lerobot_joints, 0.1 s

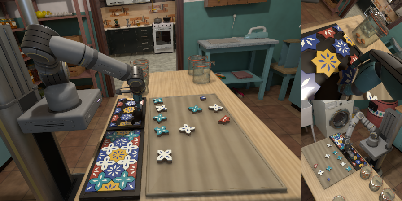R joints 69 55 67 117 -18 44 -88, 396 33 821, 0 2 -100, 0 100 2, 28, tips 13 11 105, 13 65 105, 6 38 53. Torso joints 507. Base. Camera 491 -727 1223, -4 90 -44, 100 1 -8
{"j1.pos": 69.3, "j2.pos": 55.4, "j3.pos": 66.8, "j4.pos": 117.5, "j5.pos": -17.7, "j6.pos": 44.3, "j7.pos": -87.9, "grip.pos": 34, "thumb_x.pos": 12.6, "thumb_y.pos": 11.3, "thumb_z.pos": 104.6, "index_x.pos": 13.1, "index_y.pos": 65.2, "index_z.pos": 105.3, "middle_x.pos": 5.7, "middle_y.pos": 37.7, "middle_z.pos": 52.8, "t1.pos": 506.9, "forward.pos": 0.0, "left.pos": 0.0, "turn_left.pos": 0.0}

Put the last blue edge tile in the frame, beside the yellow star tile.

{"j1.pos": 68.0, "j2.pos": 56.6, "j3.pos": 65.1, "j4.pos": 117.2, "j5.pos": -18.6, "j6.pos": 43.1, "j7.pos": -88.2, "grip.pos": 16, "thumb_x.pos": 13.5, "thumb_y.pos": 23.3, "thumb_z.pos": 102.6, "index_x.pos": 14.0, "index_y.pos": 53.7, "index_z.pos": 103.5, "middle_x.pos": 5.7, "middle_y.pos": 37.2, "middle_z.pos": 53.4, "t1.pos": 506.9, "forward.pos": 0.0, "left.pos": 0.1, "turn_left.pos": 0.0}
